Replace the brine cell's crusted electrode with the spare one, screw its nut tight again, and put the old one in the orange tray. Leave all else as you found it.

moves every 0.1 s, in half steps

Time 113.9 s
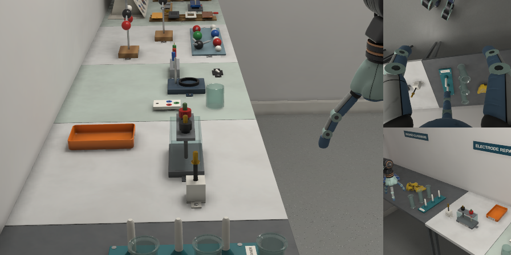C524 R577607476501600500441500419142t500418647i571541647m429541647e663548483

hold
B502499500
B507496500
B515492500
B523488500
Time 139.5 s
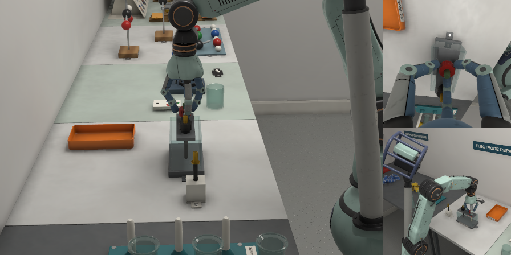C524 R495642598500600500592500460036t500473646i522512646m478513646e578555594

R500500500500592500500t500498500i502502500m498501500
R500500500500604500500i502502501
R500500500500608500500m498501500
R500500500500604500500
R500500500500606500500i501500500
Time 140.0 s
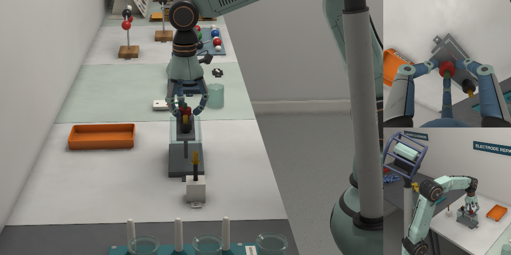C524 R495642598500600500521500402041t500472646i524514646m475514646e578555594

R500500500498608501500
R500500500498606501500
R498500501500606500500
R498500501499606498500
R500500500497606499500
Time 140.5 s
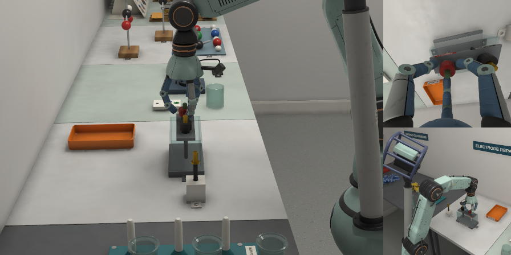C524 R495642598500600500428500431041t500472646i525514646m475514646e578555594

R500500500498606501500
R500500500500606500500
R500500500500606500500
R500500500500604500500
R500500500500606500500
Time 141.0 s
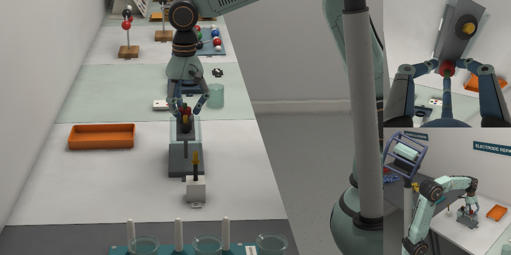C524 R495642598500600500401500515041t500472646i525514646m475514646e578555594

R500500500498606501500
R500500500498606501500
R500500500500604500500
R500500500500606500500
R500500500500602500500
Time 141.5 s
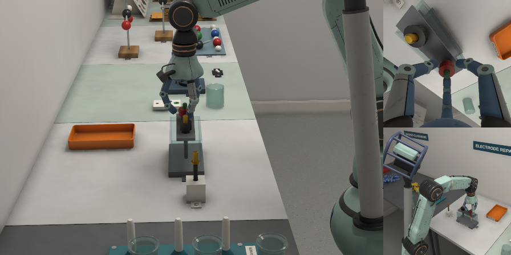C524 R495642598500600500460500591041t500472646i525514646m475514646e578555594

R500500500498592501500
R500500500498576501500
R500500500500544500500
R500500500500514500500
hold
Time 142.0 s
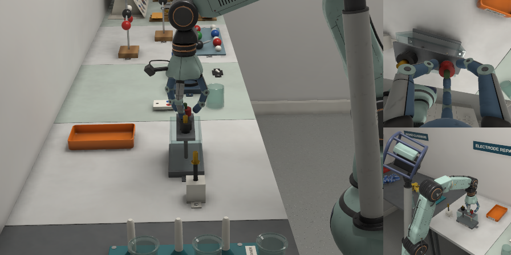C524 R495642598500600500524500597041t500472646i525514646m475514646e578555594

hold
Rt500504500i496498500m503498500
R500500500500498500500
R500500500500496500500t500504500i496498500m503498500
R500500500500496500500t500504500i496498500m503498500
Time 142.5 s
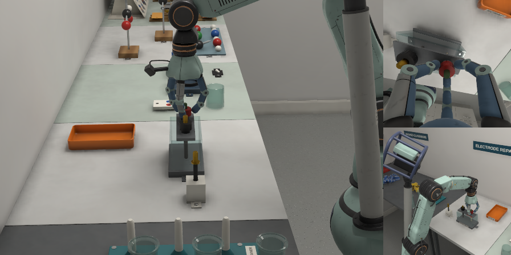C524 R495642598500600500522500597034t500475646i521512646m478513646e578555594

R500500500500494500500m503498500
R500500500500488500500t500502499i497498499m503499499
R500500500502460499500t500509496i488493494m512494495
R500500500502430499500t500514493i482489490m517491491
R500498500500408500500t500514493m517491491
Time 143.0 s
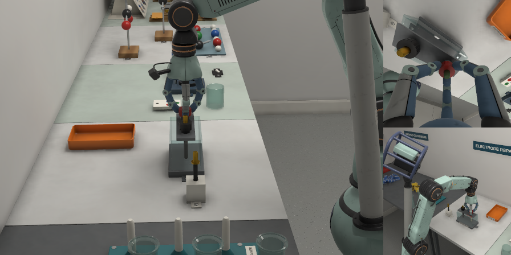C524 R495642598500600500482500598026t500479645i517510645m481510645e578555594

R503498501500400500500t500515493i482489490m518490490
R501498502500396500500t500517492i479487487m521488488
R500498500500394500500t500520490i476485484m523486485
R500498500500392500500m524486485
R501498502502394499500
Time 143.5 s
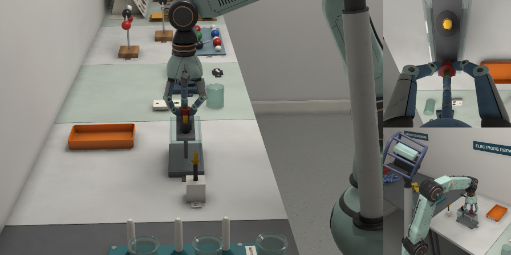C524 R495642598500600500408500538025t500479645i517510645m482510645e578555594

R501498502502394499500m523487486
R501498502500392500500
R501498502500392500500i477487485m521487486
R501498502500394500500t500519491m521486487
R501498502500392500500
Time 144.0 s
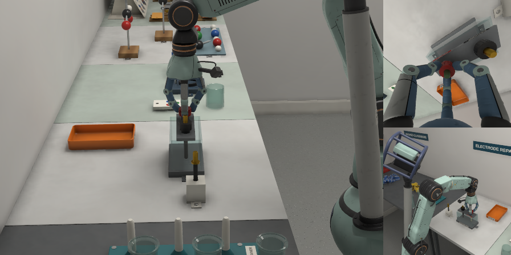C524 R495642598500600500413500450025t500479645i517510645m482510645e578555594

R501498502501394502500
R501498502503394501500t500518491i478486486m521487487
R498498501502394499500
R498500501500392500500t500517492i479486487m521487487
R500500500500392500500
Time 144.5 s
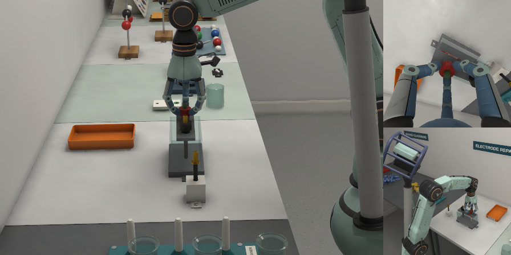C524 R495641598500600500507500400025t500480645i517510645m482510645e578555594

R500498500501392502500
R498498501501394502500
R498498501500394500500t500516492i480487488m519487488
R500498500502398499500i480488488
R500496500503408501500
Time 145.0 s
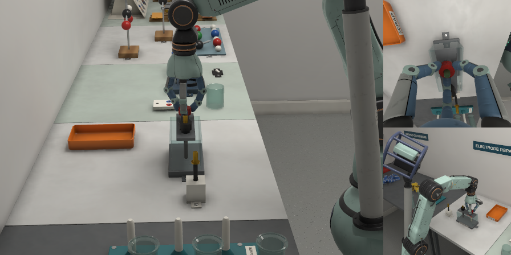C524 R495641598500600500587500451025t500479645i517510645m482510645e578555594

R500494500500424500500
R500496500500456500500
R500498500500484500500
Rt500514494i483490491m516489491
R500500500t500511495i487492493m512491493
